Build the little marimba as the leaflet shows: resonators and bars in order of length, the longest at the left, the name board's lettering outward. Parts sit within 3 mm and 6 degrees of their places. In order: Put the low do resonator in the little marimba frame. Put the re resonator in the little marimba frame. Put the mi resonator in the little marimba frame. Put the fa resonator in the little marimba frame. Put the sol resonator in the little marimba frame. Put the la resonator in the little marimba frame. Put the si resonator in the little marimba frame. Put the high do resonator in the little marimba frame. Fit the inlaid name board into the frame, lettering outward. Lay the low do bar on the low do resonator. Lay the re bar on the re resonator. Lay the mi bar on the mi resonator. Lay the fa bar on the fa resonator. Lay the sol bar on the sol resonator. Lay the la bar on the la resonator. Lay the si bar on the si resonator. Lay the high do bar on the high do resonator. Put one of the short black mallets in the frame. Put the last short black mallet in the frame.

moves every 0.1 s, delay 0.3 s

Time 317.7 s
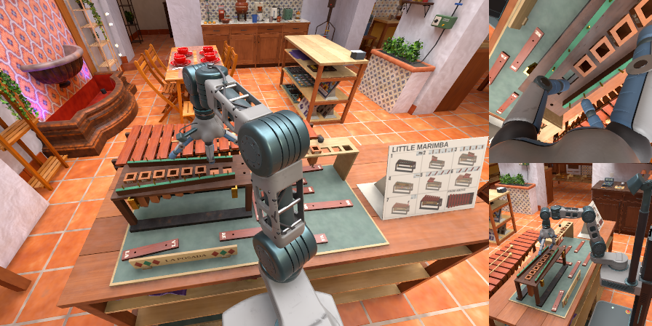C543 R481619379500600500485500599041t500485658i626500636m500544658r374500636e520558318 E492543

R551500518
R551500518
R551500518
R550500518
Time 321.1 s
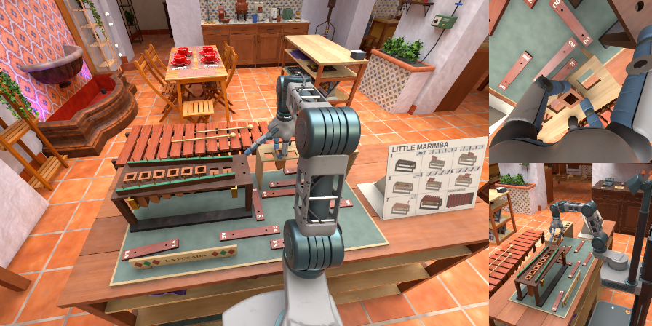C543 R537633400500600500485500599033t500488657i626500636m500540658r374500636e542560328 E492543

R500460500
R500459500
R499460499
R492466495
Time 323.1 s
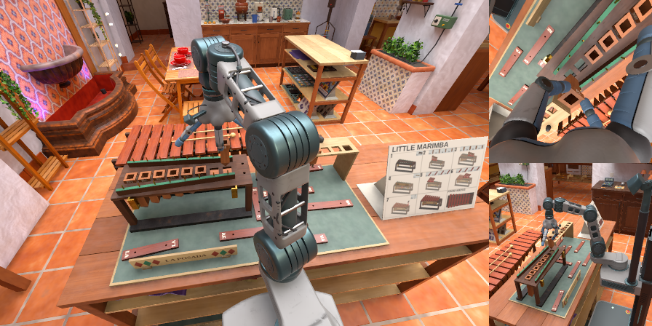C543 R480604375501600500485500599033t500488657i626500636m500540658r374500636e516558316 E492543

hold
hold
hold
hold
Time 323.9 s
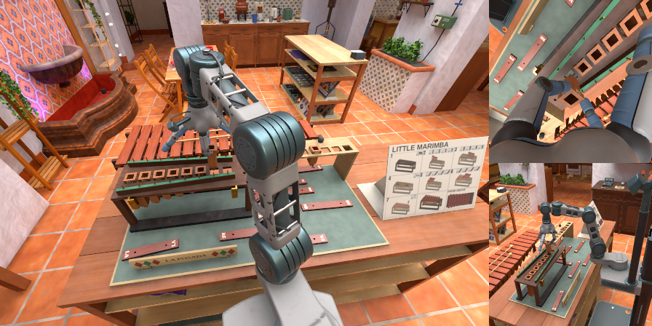C543 R473608374500600500485500599033t500488657i626500636m500540658r374500636e514558316 E492543

R500531498e506500500
R500535498
R500530500
R499520499
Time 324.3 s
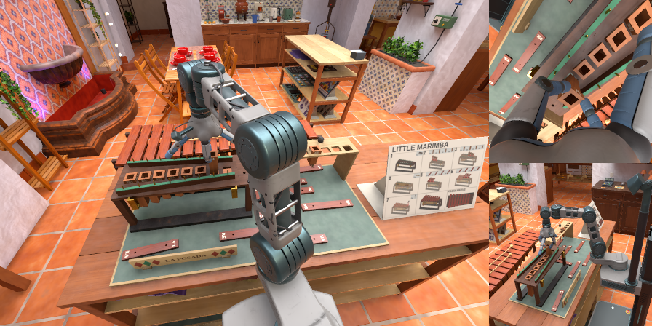C543 R473619375500600500485500599033t500488657i626500636m500540658r374500636e515558316 E492543

R499509499
R501503500
R501500500
hold
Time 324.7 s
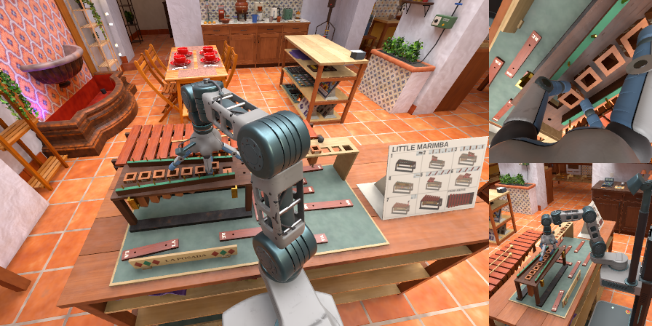C543 R473630374500600500485500599033t500488657i626500636m500540658r374500636e516558317 E492543

hold
Rt500496500m500508500
Rt500494500m500511500
Rt500493500m500512500
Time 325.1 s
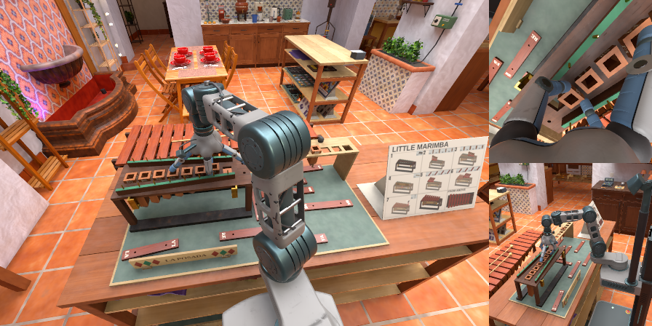C543 R473630374500600500485500599033t500488657i626500636m500540658r374500636e516558317 E492543

Rt500497500m500508500
Rt500499502
Rt500501503m500505501
Rt500502503m500504502
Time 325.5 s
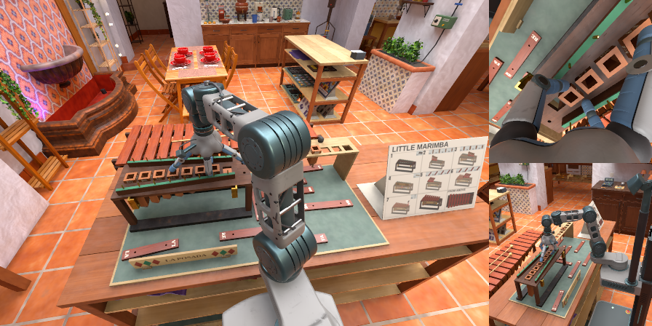C543 R473630374500600500485500599043t500484656i626500636m500546657r374500636e516558317 E492543

Rt500502502m500502502
Rt500502500m500500502
Rt500501499m500498502
Rt500499498m500498501
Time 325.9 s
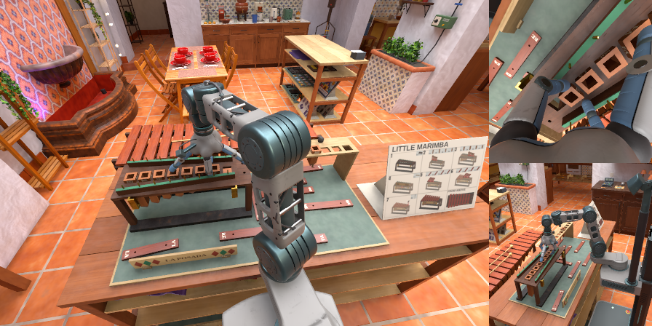C543 R473630374500600500485500599041t500486659i626500636m500546658r374500636e516558317 E492543

Rm500498500
Rm500499498
R500493500m500500498
R501481500m500501499
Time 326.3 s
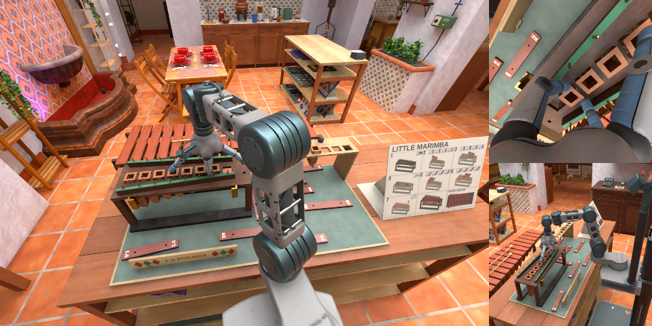C543 R473630374500600500485500599039t500486657i626500636m500544660r374500636e516558316 E492543

R506473502
R515473504t500499500m500501500
R527481508m500501500
R538491512
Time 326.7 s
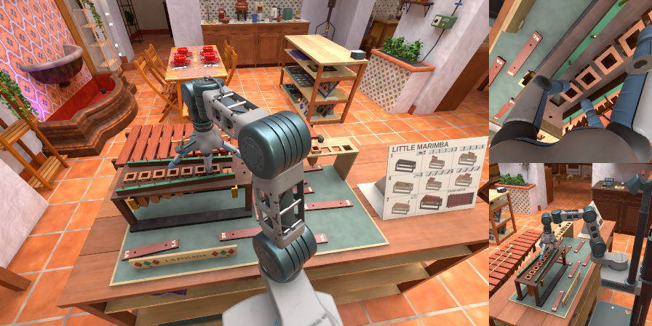C543 R474623375500600500485500599039t500486657i626500636m500544658r374500636e517558316 E492543

R546497514
R550500515t500499501
R552500515
R552500516
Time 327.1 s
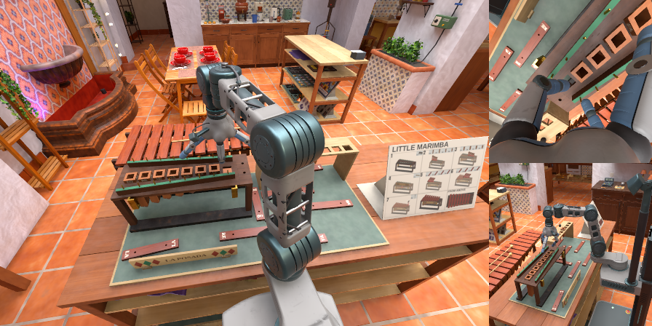C543 R489618379500600500485500599041t500485657i626500636m500544658r374500636e524557316 E492543

R551500516
R551500516
R552500515
R552500515
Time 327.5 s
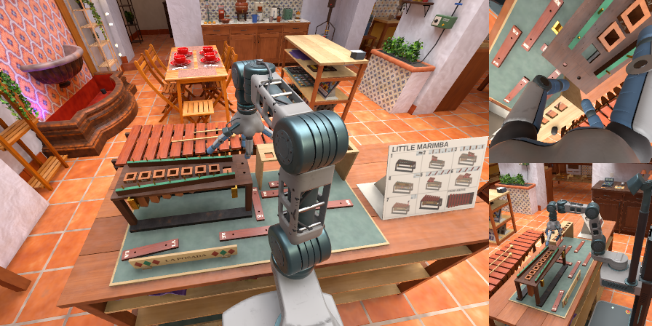C543 R508618385500600500485500599042t500484658i626500636m500544658r374500636e531557317 E492543

R551500515
R551500516
R551500516
R552500516
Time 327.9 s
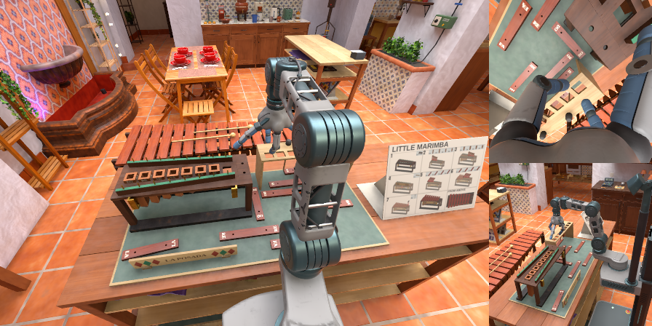C543 R533618393500600500485500599042t500484658i626500636m500544658r374500636e541558321 E492543

R551500515
R550500515
R546504514
R540510512
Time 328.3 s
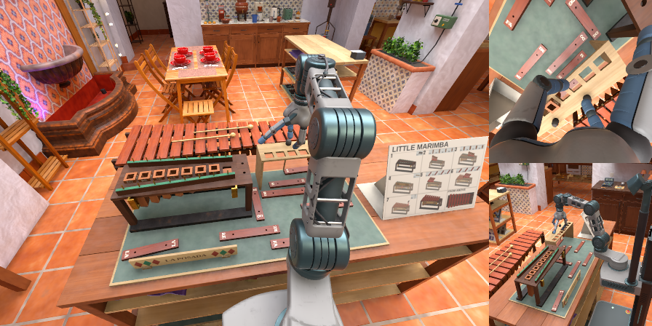C543 R555618399500600500485500599042t500484658i626500636m500544658r374500636e550560328 E492543

R528516509
R515520505
R506518502
hold
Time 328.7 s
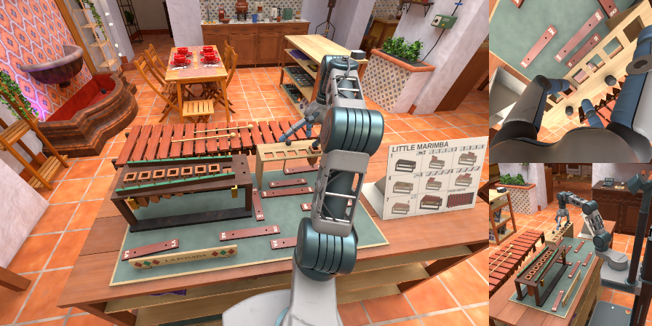C543 R571622404500600500485500599042t500484658i626500636m500544658r374500636e558564334 E492543

R500502500
hold
hold
R499506500
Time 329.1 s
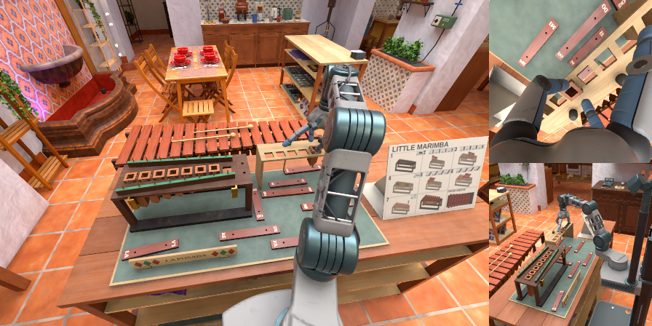C543 R573627405500600500485500599042t500484658i626500636m500544658r374500636e558564334 E492543

R500512500
R500515500
R500513500
R500507500
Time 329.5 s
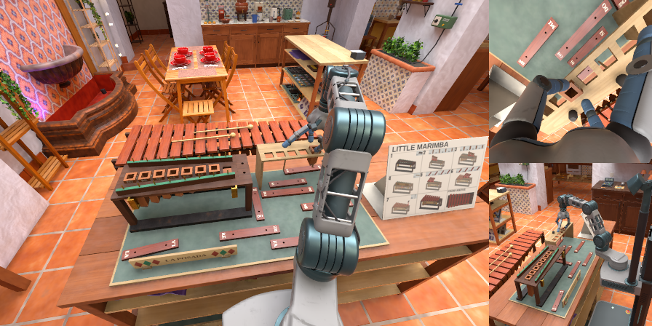C543 R573630405500600500485500599042t500484658i626500636m500544658r374500636e558564334 E492543

hold
R500500500
hold
hold
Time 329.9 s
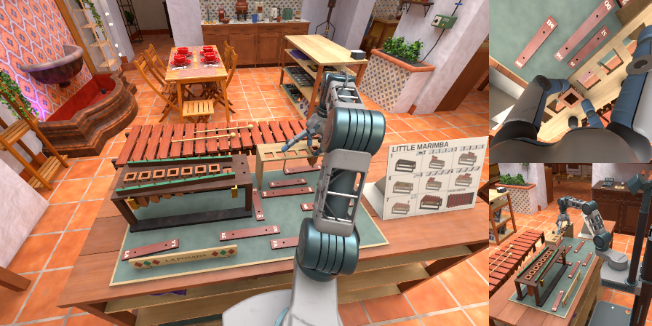C543 R573633405500600500485500599042t500484658i626500636m500544658r374500636e558564334 E492543

Rt500504500m500494500
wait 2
Rt500503499m500496499
Rt500505498m500494498
Rt500506497m500493498
Rt500507497m500491497
Rt500507496m500490497
Rt500507496m500488496
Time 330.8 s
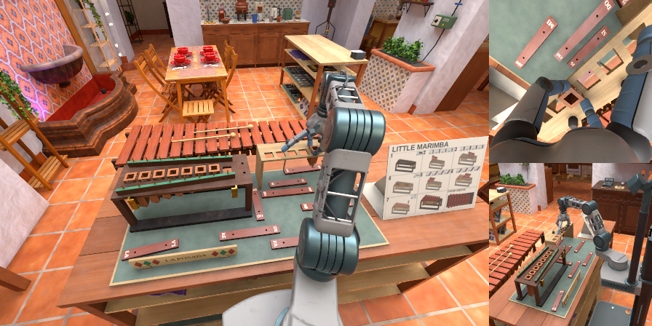C543 R573633405500600500485500599034t500487658i626500636m500541658r374500636e558564334 E492543

hold
hold
R500486500
R500470500
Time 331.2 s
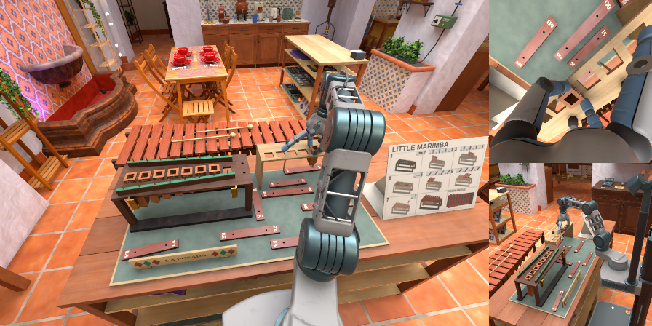C543 R573633405500600500485500599033t500489657i626500636m500541657r374500636e558564334 E492543

R500459500
R500456500
R498457499
R495461498
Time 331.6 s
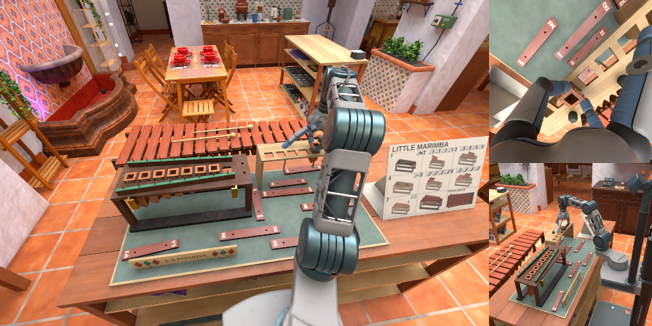C543 R573625405500600500485500599033t500488657i626500636m500540657r374500636e558564335 E492543

R484472494
R473483490
R460491484
R451497481
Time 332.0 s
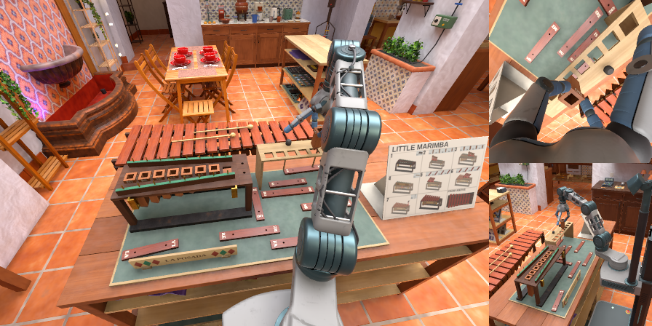C543 R571608405500600501485499599033t500488657i626500636m500540657r374500636e557566337 E492543

R447500480
R447500480
R447500479
R447500479
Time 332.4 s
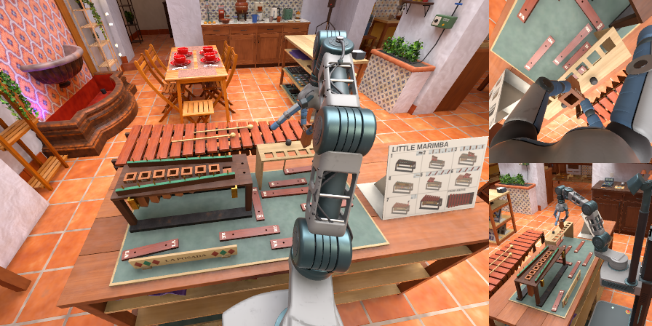C543 R554605398500600500486500599033t500488657i626500636m500540657r374500636e547560327 E492543

R447499480e484496484
R448499480
R448500481
R446500482
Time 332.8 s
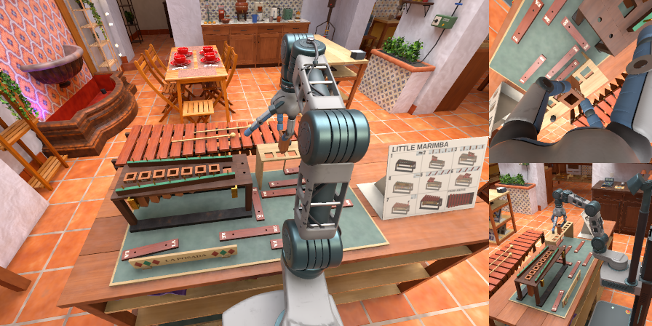C543 R531605389500600501486499599033t500488657i626500636m500540657r374500636e539557318 E492543

R445500484
R446501486
R449501490
R455502493
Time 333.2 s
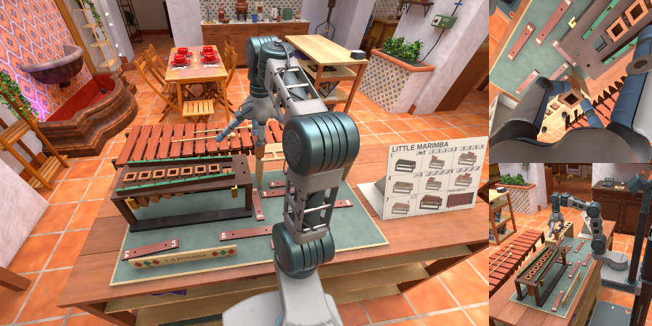C543 R512605382500600500486500599033t500488657i626500636m500540657r374500636e533556315 E492543

R468508495
R482513497
R492510499
hold
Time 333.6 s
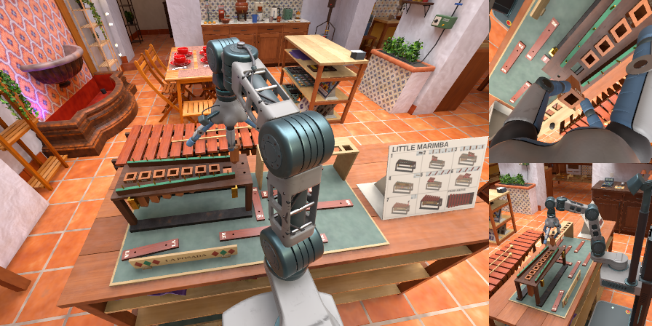C543 R488606377501600500485500599033t500488657i626500636m500540657r374500636e522557315 E492543

hold
hold
hold
hold
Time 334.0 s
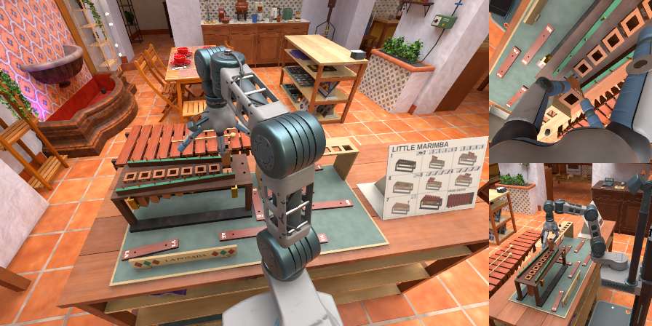C543 R485609376500600500485500599033t500488657i626500636m500540657r374500636e521557315 E492543

R502509500
R503517500
R502522500
R500523500
